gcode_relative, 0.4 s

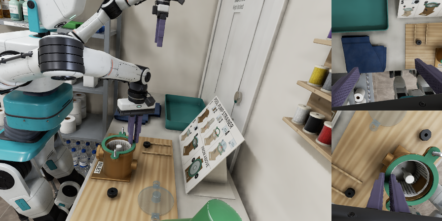R 445 -148 146, 0 0 -100, -90 -43 0, 12. L 500 240 473, 0 0 -100, 9 -100 0, 128. Base. Camera 489 -868 602, 8 91 -40, 99 -3 14

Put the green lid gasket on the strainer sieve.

T1 G91 G1 X-0.3 Y-0.1 Z0.1 A0.0 B0.0 C0.0 S25.8
